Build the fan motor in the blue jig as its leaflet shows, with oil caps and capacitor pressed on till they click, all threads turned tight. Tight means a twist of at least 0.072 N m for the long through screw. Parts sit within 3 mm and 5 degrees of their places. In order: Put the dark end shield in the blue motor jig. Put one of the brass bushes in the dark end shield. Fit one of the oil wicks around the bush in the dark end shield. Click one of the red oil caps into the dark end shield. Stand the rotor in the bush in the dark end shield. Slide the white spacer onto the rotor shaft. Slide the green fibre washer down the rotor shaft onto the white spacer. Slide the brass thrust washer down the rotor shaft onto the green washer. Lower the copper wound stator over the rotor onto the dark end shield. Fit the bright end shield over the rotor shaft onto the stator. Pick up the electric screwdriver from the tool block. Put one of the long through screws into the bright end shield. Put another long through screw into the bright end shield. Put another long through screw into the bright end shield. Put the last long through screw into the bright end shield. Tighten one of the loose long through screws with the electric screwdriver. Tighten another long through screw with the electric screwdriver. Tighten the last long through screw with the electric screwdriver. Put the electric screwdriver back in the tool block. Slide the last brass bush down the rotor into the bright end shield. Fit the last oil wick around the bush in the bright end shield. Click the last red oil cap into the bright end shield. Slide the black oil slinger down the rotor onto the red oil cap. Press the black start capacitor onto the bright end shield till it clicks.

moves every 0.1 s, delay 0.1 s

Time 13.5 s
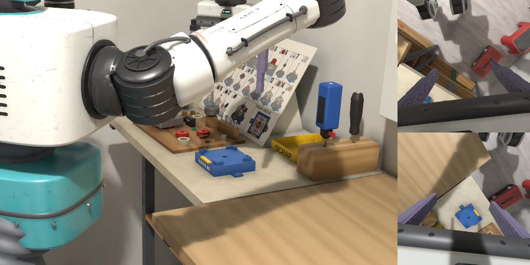C518 R517582572500600500406500534128e548526504 L428588588500600500406500534128e354533583

hold
B501500502
B502500509
B504500518
B507500527
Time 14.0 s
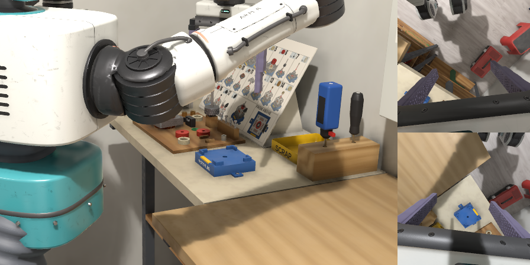C518 R517582573500600500406500533128e548526506 L427588589500600500406500533128e353533583

R499500501 B509500535
B511501542
L499500500 B513501550
B514501557
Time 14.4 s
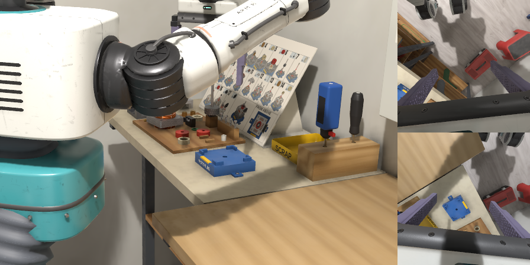C518 R505582588500600500402500521128e545526522 L414588593500600500402500521128e343533579

R499500501 B515501563
L499500500 B517501567
B518501572
B519501576
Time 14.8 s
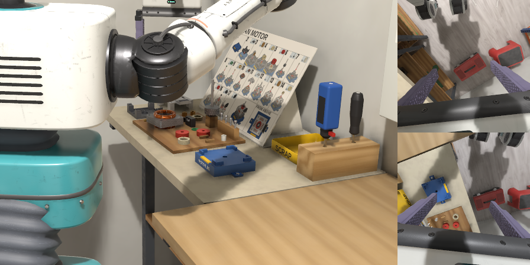C518 R483582609500600500400500502128e536526551 L393588596500600500400500501128e327533568

B520501578
B520501579
B520502580
B520502580
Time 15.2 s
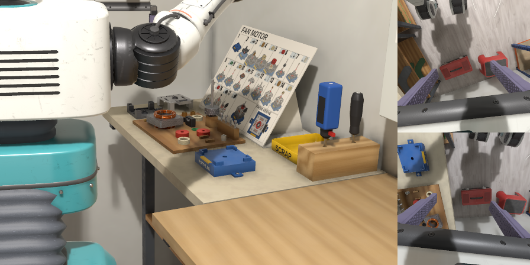C518 R452582629500600500403500477128e517526585 L368589594500600500403500477128e311534551

B520501579
B519501577
B518501573
B517501569
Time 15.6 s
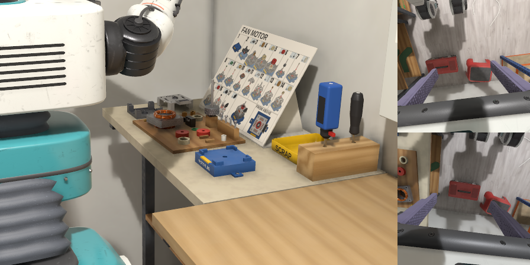C518 R417582640500600500411500455128e491526613 L344588585500600500411500455128e298534530

B516501564
B515501558
B513501552
L501500500 B511501545
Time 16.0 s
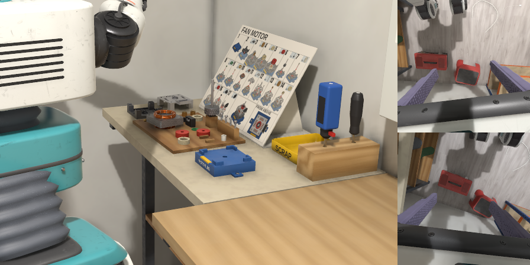C518 R388582642500600500421500439128e464526630 L327589575500600500421500438128e292534511

R501500500 B509500537
B507500528
B505500520
R501500500 B503500511
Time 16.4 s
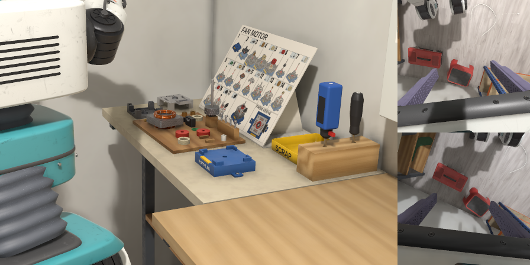C518 R372582641500600500428500431128e448526638 L318589568500600500428500430128e291534500

L500500501
B501500496
B503500490
L500500500 B504500484
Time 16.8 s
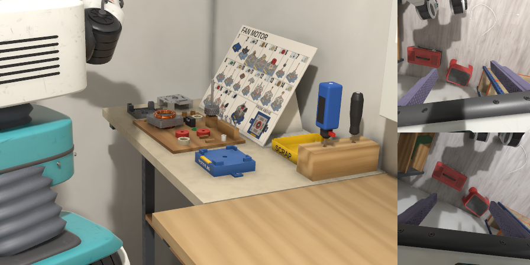C518 R371582641500600500429500430128e445526639 L318588568500600500429500430128e290533499

B505500479
R501500500 B507500473
B508500468
L500500501 B509499463
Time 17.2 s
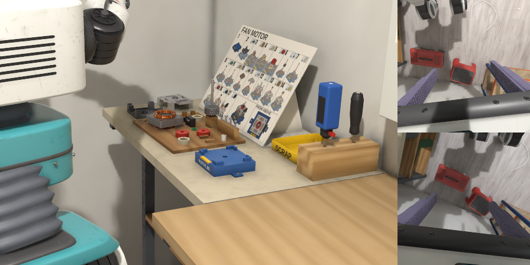C518 R379582646500600500423500436128e452526639 L320588577500600500424500436128e288533508

R501500500 B510499458
L501500501 B512500453
B513500448
B514499444
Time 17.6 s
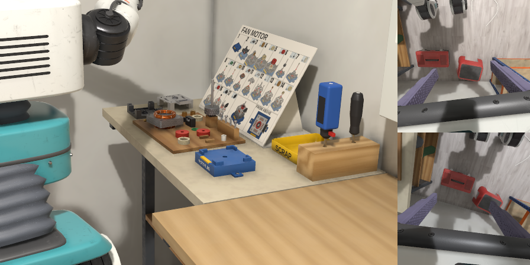C518 R394582653500600500415500447128e464526637 L326588593500600500415500447128e285533528

B514499440
R501500501 B515499435
B517499432
B518499429
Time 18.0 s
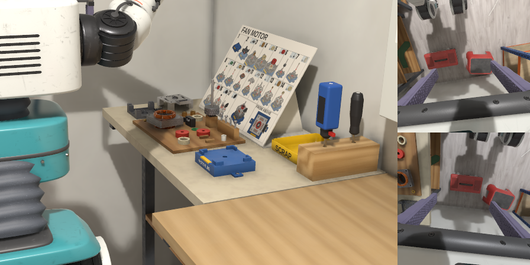C518 R417582660500600500407500464128e482526630 L338588614500600500407500464128e286533557

B518499426
B518499423
R501500499 B519498421
B520498420
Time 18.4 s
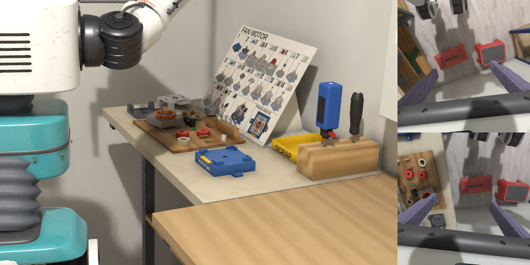C518 R441582663500600500401500483128e501526619 L355589633500600500401500483128e293533592

B520498418
B520499417
B520499416
B520499416
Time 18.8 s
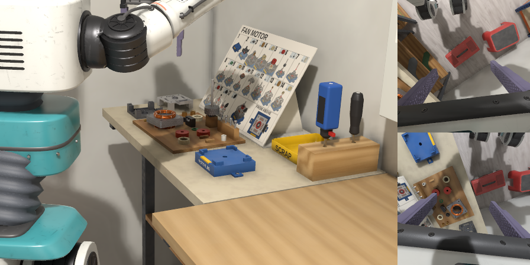C518 R476582657500600500401500512128e519526601 L385588653500600500401500512128e311533627

L501500500 B520498416
B520498417
B520498417
B520499418
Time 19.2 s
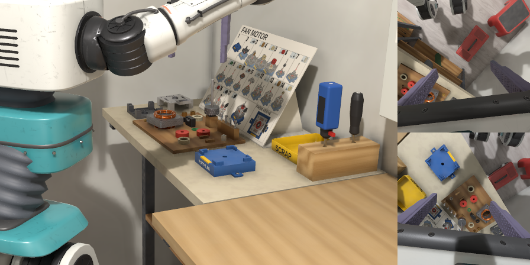C518 R501582646500600500406500534128e532526578 L412589662500600500406500534128e338533657

B520499420
B519499423
B518499425
B518499427
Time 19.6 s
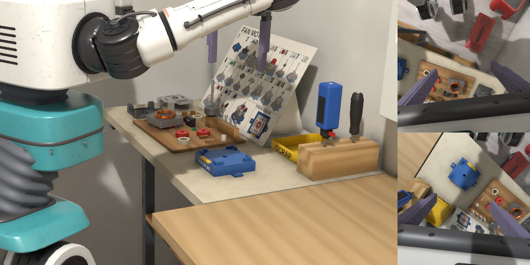C518 R525582628500600500417500556128e538526555 L442589666500600500417500556128e369533679

B517499430
B516499434
L499500500 B515499438
B514499441
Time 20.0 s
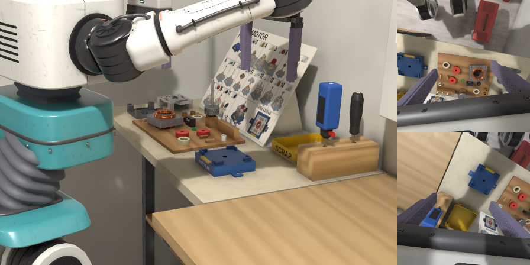C518 R542582608500600500431500573128e539526533 L469589662500600500431500572128e401533691

R500500501 B513499445
B512499450
B511500455
B510500460
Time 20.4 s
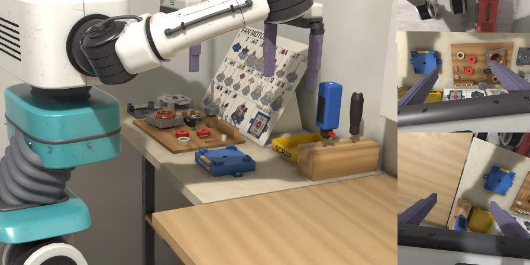C518 R552582589500600500445500583128e536526517 L490589655500600500444500583128e427533695

B509500465
B507500470
B506500476
R499499501 L499500501 B505500482
